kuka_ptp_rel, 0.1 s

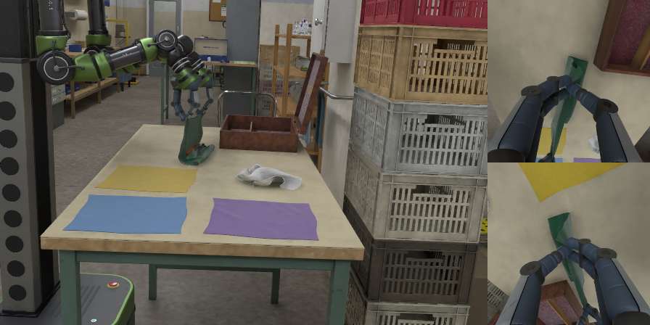R joints -24 -6 115 -26 -77 -141, 460 -107 1005, 1 0 -100, -96 29 -1, 0, tips 0 -5 146, 12 5 147, -12 5 147. L joints -20 -4 111 -14 -68 -159, 487 100 991, 2 -1 -100, 100 1 2, 0, tips 0 6 146, 12 -5 147, -12 -5 147. Torso joints 785. Base. Camera 666 -1804 1286, -1 97 -25, 100 2 5

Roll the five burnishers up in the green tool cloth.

R: PTP_REL {A1 0.76, A2 0.95, A3 -0.94, A4 0.40, A5 0.31, A6 -0.67}
L: PTP_REL {A1 0.10, A2 1.05, A3 -1.18, A4 0.05, A5 0.16, A6 -0.07}
